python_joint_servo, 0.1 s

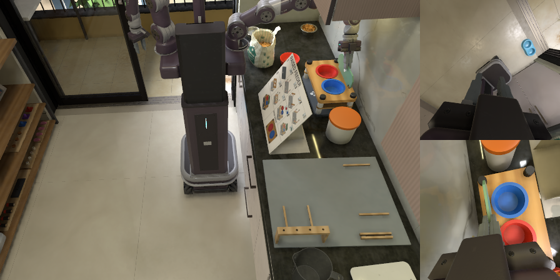R joints 99 57 -3 63 148 -62 -84, -128 -724 199, -47 -1 -88, 0 100 -1, 5. L joints 45 4 41 120 1 15 -6, 241 365 110, 0 0 -100, 64 -77 0, 36. Torso joints 765. Base. Camera -1449 -27 1260, 64 1 -77, -4 -100 -4
right.servo_j([1.724, 0.996, -0.047, 1.096, 2.582, -1.079, -1.459])
right.gripper.move(0.005)
left.servo_j([0.778, 0.071, 0.713, 2.089, 0.014, 0.267, -0.099])
left.gripper.move(0.036)
torso.move(0.765)
base.move(0.000, 0.000, 0.000)

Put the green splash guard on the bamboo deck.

right.servo_j([1.721, 0.990, -0.040, 1.107, 2.564, -1.055, -1.434])
right.gripper.move(0.000)
left.servo_j([0.778, 0.070, 0.713, 2.089, 0.013, 0.267, -0.098])
